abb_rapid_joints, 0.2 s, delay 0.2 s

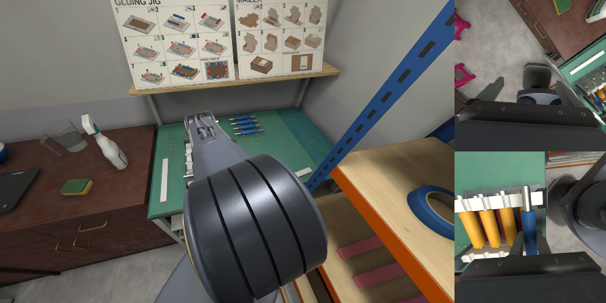R joints 78 -36 44 128 9 67 95, 240 -296 156, 0 0 -100, -70 71 0, 25. L joints -27 25 0 48 -19 114 20, 458 146 391, 0 0 -100, 0 -100 0, 110. Torso joints 477. Base. Head -58 49. Camera 13 -66 638, 35 -56 -75, -85 -53 0
T_ROB_R: MoveAbsJ [78.1,-36.2,44.1,128.0,9.2,67.0,95.3], vmax, fine, tool0;
T_ROB_R: g_MoveTo 24.7;
T_ROB_L: MoveAbsJ [-27.1,25.5,-0.4,48.5,-19.4,114.2,20.0], vmax, fine, tool0;
T_ROB_L: g_MoveTo 110.0;
Set_torso [477.3];
Set_base [0.0,0.0,0.0];
Set_head [-57.9,48.9];

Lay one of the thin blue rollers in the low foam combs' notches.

T_ROB_R: MoveAbsJ [78.6,-35.6,44.8,129.1,9.1,65.2,95.5], vmax, fine, tool0;
T_ROB_R: g_MoveTo 14.0;
Set_base [0.0,0.1,0.0];
Set_head [-57.8,48.8];
